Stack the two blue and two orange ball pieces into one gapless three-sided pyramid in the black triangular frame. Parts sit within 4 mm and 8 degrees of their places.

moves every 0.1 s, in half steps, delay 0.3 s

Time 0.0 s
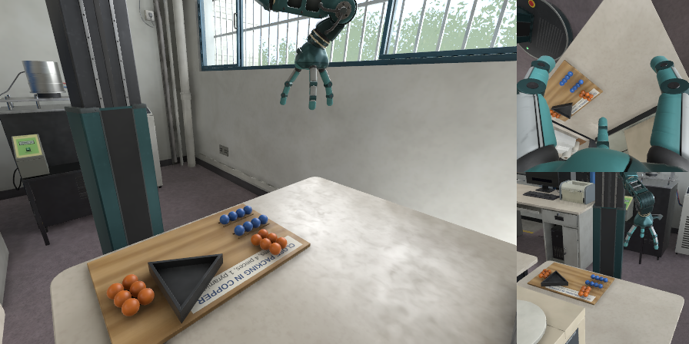C520 R539514441500600500583500444148t500416653i573542653m427542653e491436441

hold
B504500500
B516500500
B531500500
B543500500
B552500501
B557500501
B558500501
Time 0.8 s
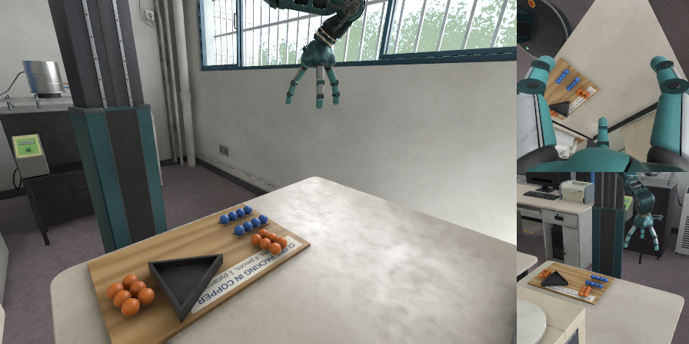C520 R545513437501600499583499444148t500416653i573542653m427542653e497435437

B552500501
B542500500
B530500500
B516500500
hold
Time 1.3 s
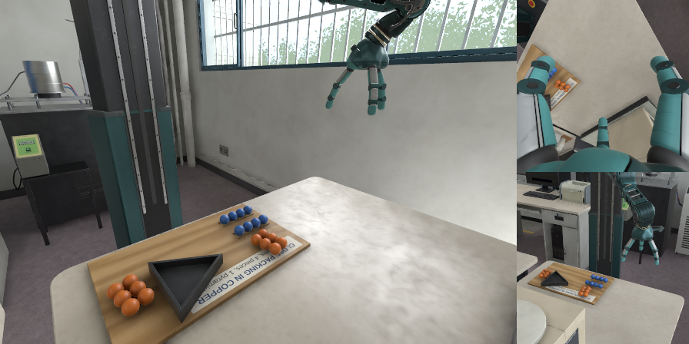C520 R572515420500600500583500445148t500416653i573542653m427542653e522436421

hold
hold
hold
hold
R504506494
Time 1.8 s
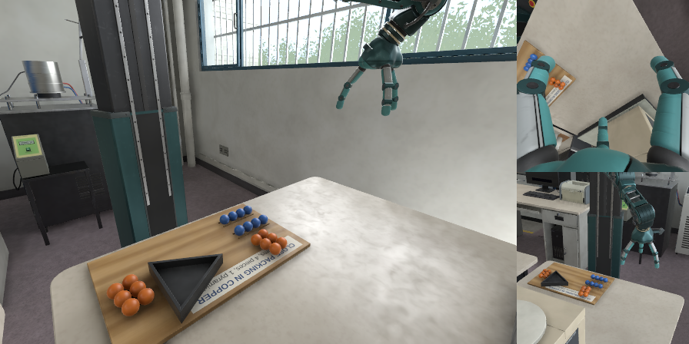C520 R576514417500600500583500445148t500416653i573542653m427542653e529436416

R499522487500506500500t500506500i495497500m505497500
R492540477499512498500t500512500i490494500m510494500
R484560463499518498500t500511500i490494500m510494500
R483570455497522499500t500509500i491495500m509495500
R485566459497520499500t500506500i491495500m509495500e469592478
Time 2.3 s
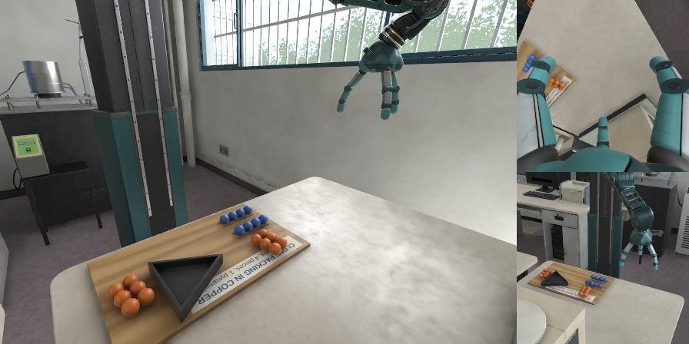C520 R576518415500600500582500442144t500419653i570540653m430540653e528438415

R485552469499516498500t500505500i491495500m509495500e469588483
R482544477499514498500t500505500i491495500m509495500e473566488
R480540478499514498500t500507500i491495500m509495500e477548486
R470554471499518498500t500508500i490495500m509495500e465558484
R455574460497526499500t500508500i490494500m510494500
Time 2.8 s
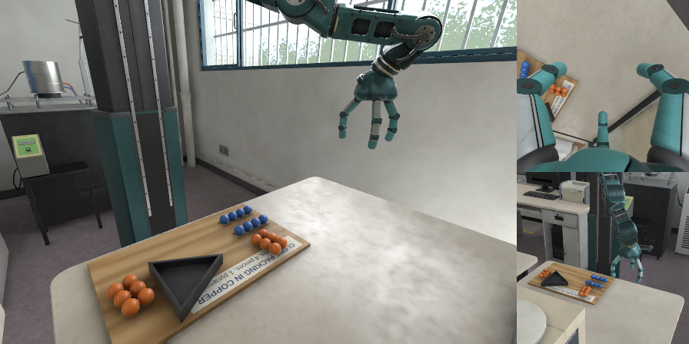C520 R571535405501600498569498428110t500434653i553531653m447531653e520459409

R441584458497530499500t500508500i490494500m510494500
R431582460499532498500t500508500i490494500m510494500
R423576467499532498500t500508500i490494500m510494500
R414572478500532500500t500508500i495497500m505497500
R407566485500532500500t500511500i496498500m504498500
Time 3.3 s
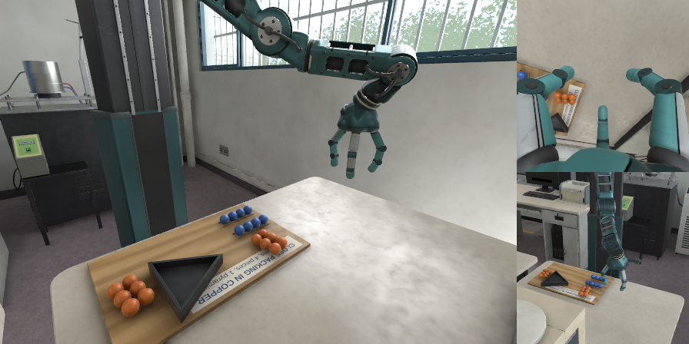C520 R559552396502600497552496415083t500445653i541523653m459524653e510475405

R403560491500532500500
R400552499500534500500t500510498i486492496m515492496
R396544507500534500500t500502500i499499500m501499500
R394534517500532500500t500506499i495497499m505497499
R394524527500532500500t500501500i506503501m494504501
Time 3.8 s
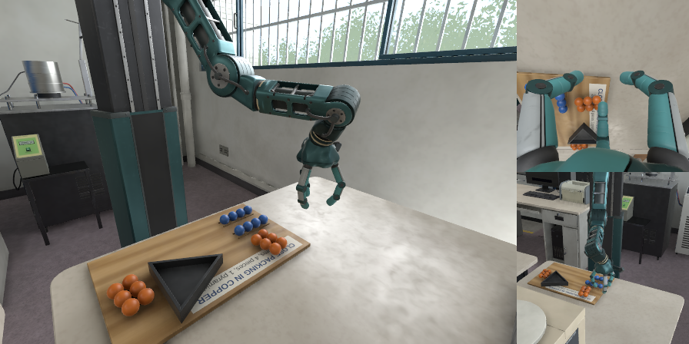C520 R534571391501600497523497403061t500459653i533519653m467519653e484497406

R396514535503534501500t500501500
R398506541503534501500
R408498543503530501500
R422490542502526499500
R439488536502522499500
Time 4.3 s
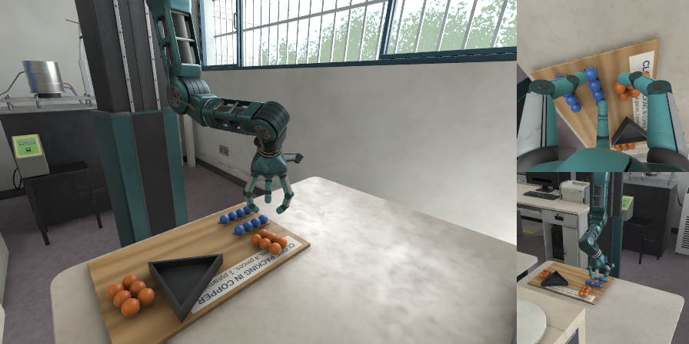C520 R505578398500600498491498400056t500463652i531518652m469518652e455509420

R454488530503516501500
R471492519501510502500
hold
hold
R502500499
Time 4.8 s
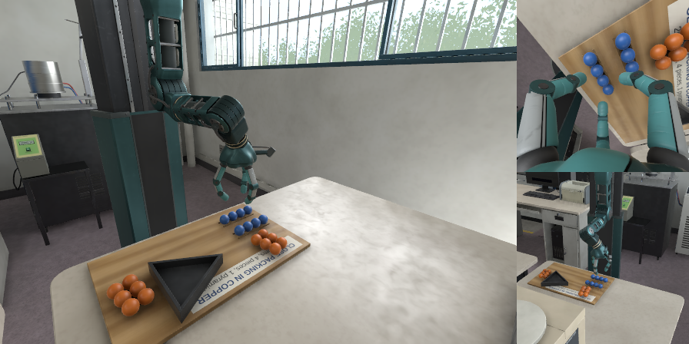C520 R487575408500600500470500404057t500463652i532518652m468519652e436510436

hold
R499504503
R496524506500504500500
R493542509500506500500
R496552506
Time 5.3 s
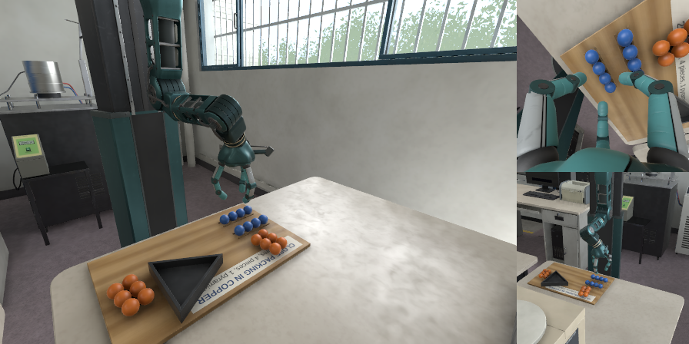C520 R487575408500600500470500405057t500463652i532518652m468519652e435509437

R499554503
R500544500
R500530500t500503500i498499500m502499500
R500516500t500504500i496498500m504498500
R500506500t500504500
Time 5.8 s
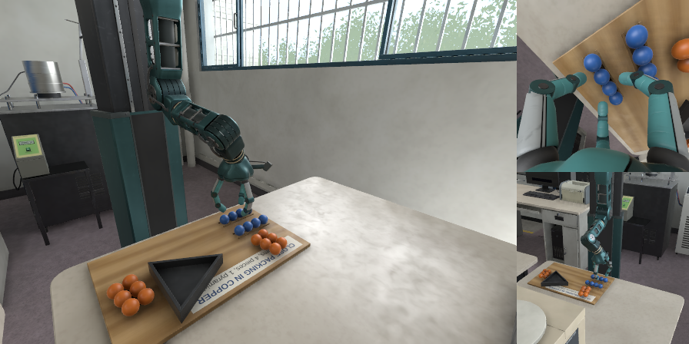C520 R486587410500600500467500406057t500463652i532518652m468519652e435509437

Rt500504500i496498500m504498500
Rt500504500i496498500m504498500
Rt500504500i496498500m504498500
Rt500504500i496498500m504498500
Rt500504500i496498500m504498500
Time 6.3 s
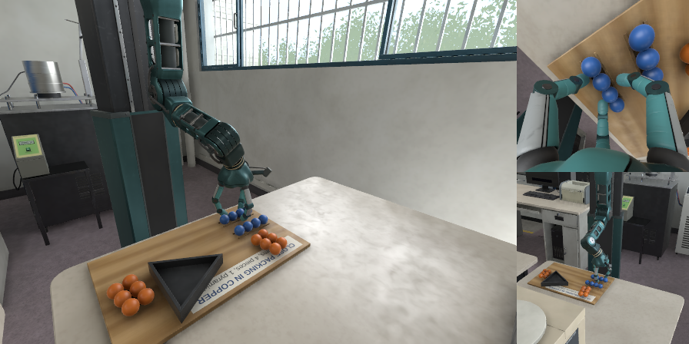C520 R486590410500600500467500406047t500468652i528516652m472516652e436510436

Rt500504500i496498500m499500500
Rt500504500i496498500
Rt500499500i496498500
Ri496498500
Rt500501500i499500500m501499500
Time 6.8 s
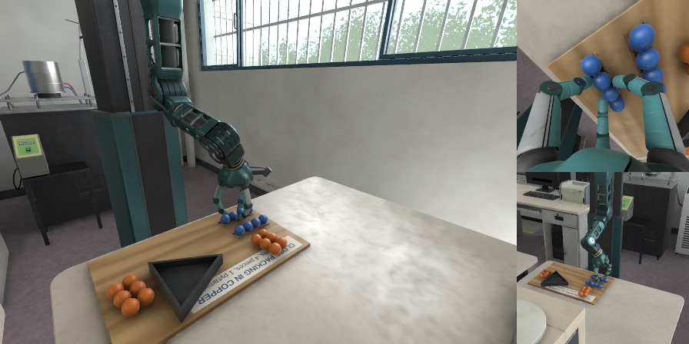C520 R486590410500600500467500406037t500474652i522513652m475514652e436510436

Rt500507498i495497497m507496498
Rt500511497i491495495m512493496
Rt500508497m510494496
Rm507496497
Ri490494496m505498498
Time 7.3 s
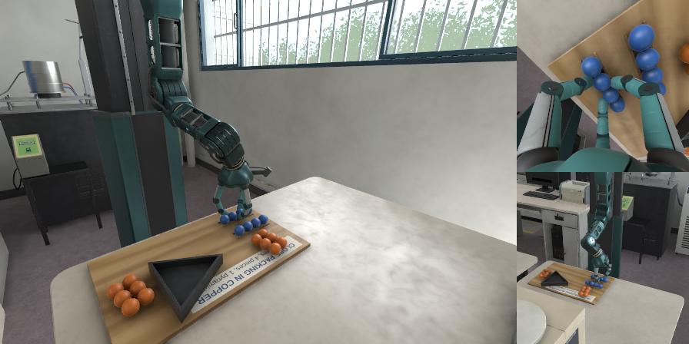C520 R486590410500600500467500406033t500475652i519511652m476514652e436510436

Rm504498499
Rm504499499
hold
R498496496m504499499
R495480487500498500500m505499499
R489468474497492499500m505499499
R481472456491480499500i490493495m504500499
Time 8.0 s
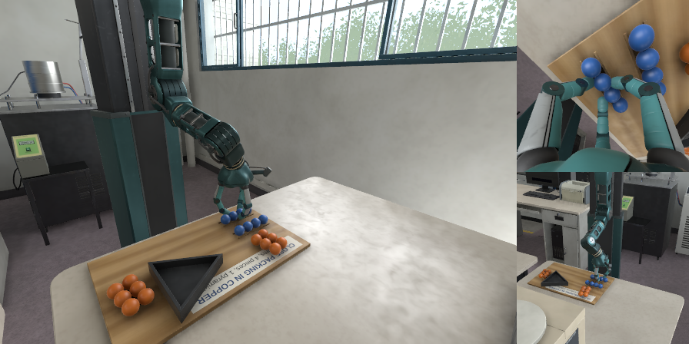C520 R486590410500600500467500406030t500477652i520511652m479512651e436510436

R475482441485468500500t500506498i489493495m505500499
R474490433481460501500t500507498i488492494m506499498
R474494433480456504500t501508497i487491493m508499497
R475496435477452508500t501509497i486490493m508499497
R475496435476450510500t501509496i486490492m507500497
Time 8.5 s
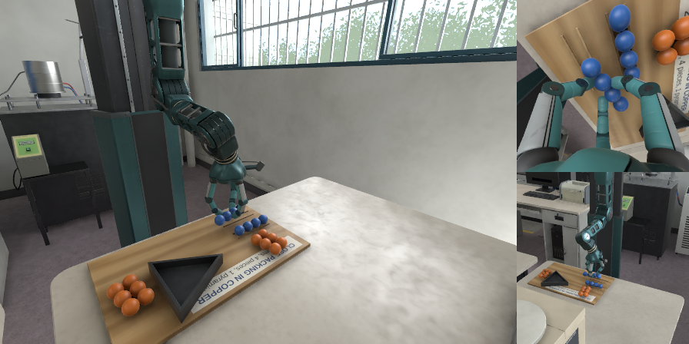C520 R481584398502600492485492401030t500477652i520511652m479512651e438510436

R473496436476450515500t501509496i487490493m506500498
R474496437478450520500t501508496i488491493m506501498
R475494437482450525500t501508497i488491494m505502499
R478494438486450530500t501508497i488490493m505502499
R479494435490452533500t501508497i487490493m504503500
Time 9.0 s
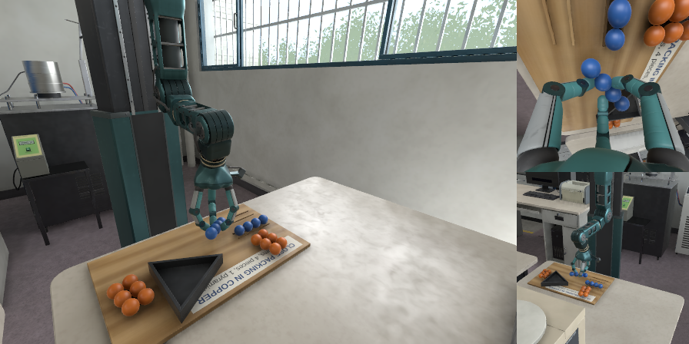C520 R473583380501596472532473409027t500478651i520511652m482511650e441510433

R479492435494454537500t501508497i487489493m504503500
R477490436502458540500t501508497i487489493m504503500
R479492435508460540500t501508497i487489493m504503499
R480494432513464540500t501508497i487489493m504504499
R482496436516470539500t501508497i487489493m504504499
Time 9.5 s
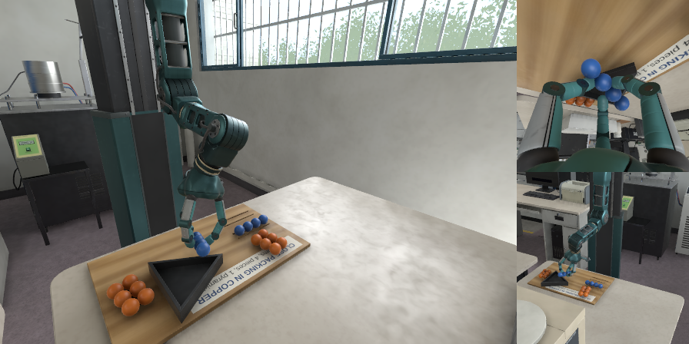C520 R467581361488592462575483436028t500478651i520512652m482511650e447510425

R485506450518476532500t501508497i487489493m504504500
R490514465516482522500t501508497i487489493m504505500
R495510483509492511500t501508497i488489493m504505500
Rt501508497i488488493m505505499
Rt501506497i490489494m503505500
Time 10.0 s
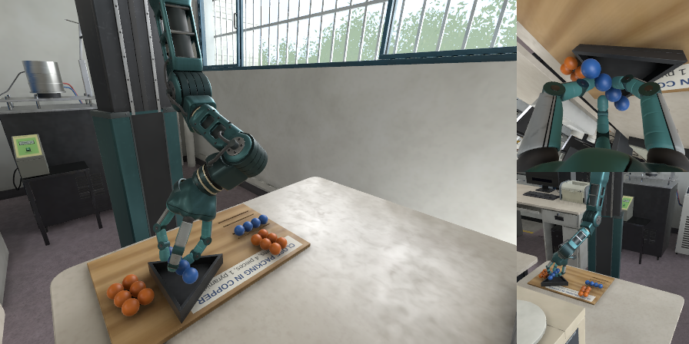C520 R461581346468590469590519462028t500478652i520512652m481511650e459507407

Rt501505498i492491495m501505500
R500500500497502499500t501505498i491490495m500505500
R492508497491514495500t501505498i490489494m501505500
R487516495487522490500t501505498i488489493m502504500
R492516497492514492500t501505498i489489493m502504500
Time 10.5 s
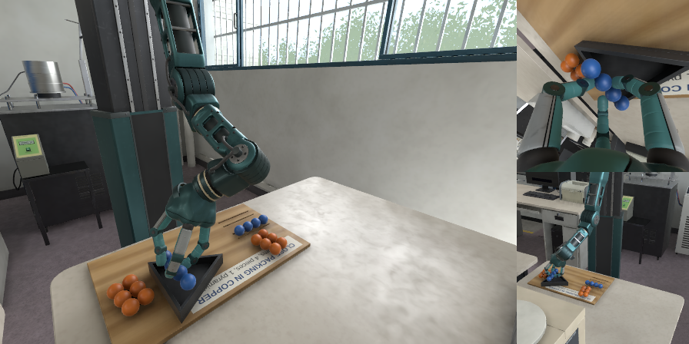C520 R461582344466589470591522464029t500478651i520512652m481511651e462505403

R497516499i489489494m502504500
R500512500i490489494m502504500
R502510499t500504498i493493496m502503500
Rt500501500i498498499m501501500
R500504500t500499500i501500500
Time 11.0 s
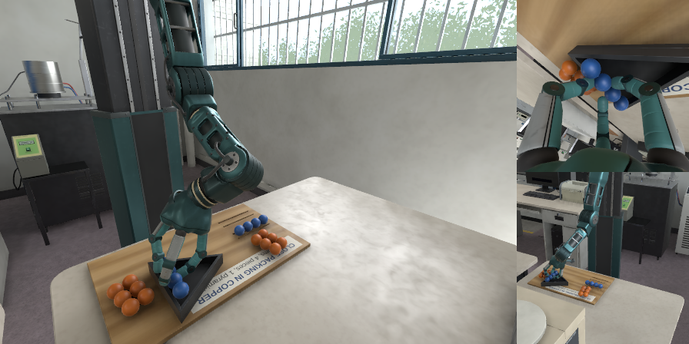C520 R459586343467589468587516453030t500477652i520511651m479512651e462505402

Rt500500501
Rt500500501i499499500
Rt500500501m501499500
Rt500499500m502499500
Ri497498499
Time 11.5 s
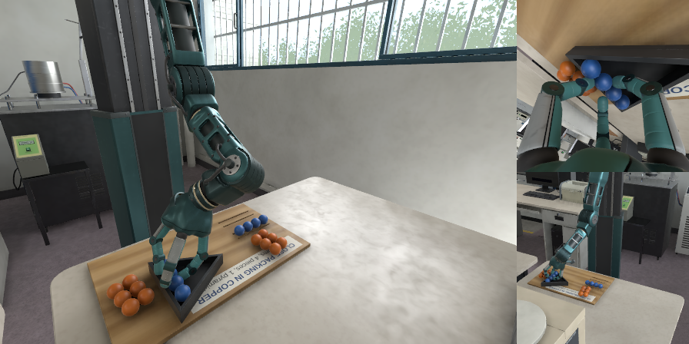C520 R459586343467589468587516453031t500477652i522513652m480512651e462504400

hold
R502496504i496498498
R505486507
R508474509t500501500i496498498
R509464507497502499500t500496500i503502500m496502500
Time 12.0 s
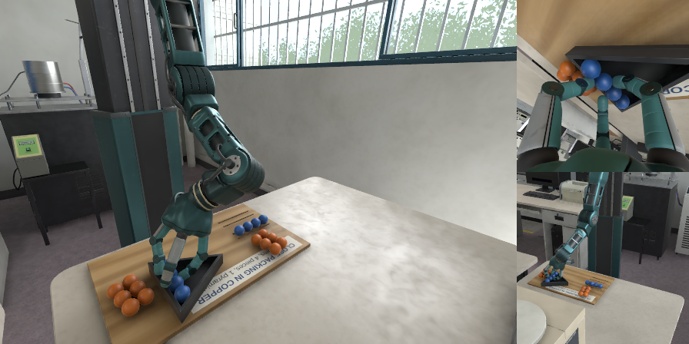C520 R459586343467589469587516453030t500476652i522512652m481511651e462504400

R508466488494510496500t500490500i511506501m490506501
R504474468492522492500t500484501i516509502m485509502
R497484456487538486500t500482501i518510502m483510502
R487492458484550478500t500482501i517510501m482510501
R481496465483556475500t500482500i517510500m483510500
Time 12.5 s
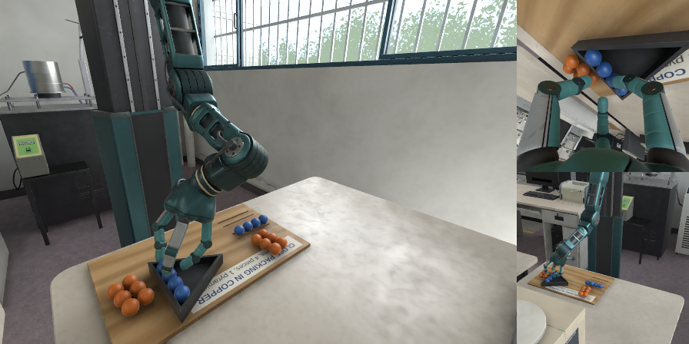C520 R461579343467589468585512448041t500470652i524514651m476514651e461505404

R478498473485560476500
R477498477489562474500m493504500
R478498483491562473500
R477500488492562475500
R476500490494562476500
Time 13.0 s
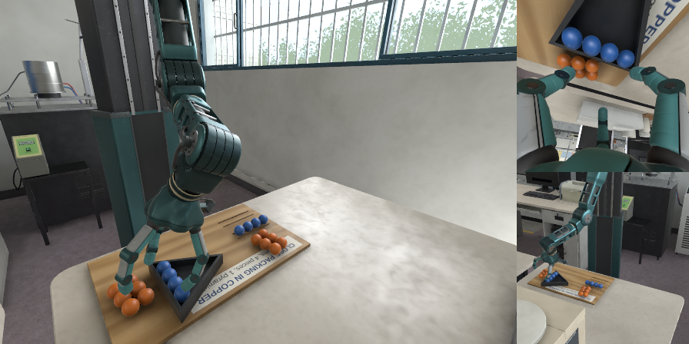C520 R457577333470591471548488413094t500444653i548527653m452527653e459502393

R477500492496562476500
R478500494496562476500
R477500497499564477500
R478498499500564478500
R480500500500564480500
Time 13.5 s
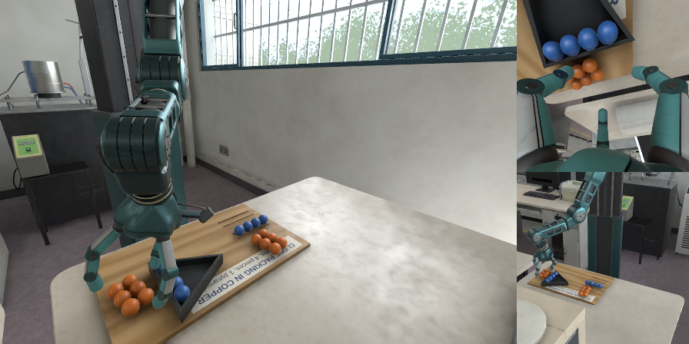C520 R451577330478596481487478403097t500443653i549528652m451528653e452500387

R480502500501566482500
R480502500501566482500
R479500502502564484500
R480500504503566486500
R480502504502566488500
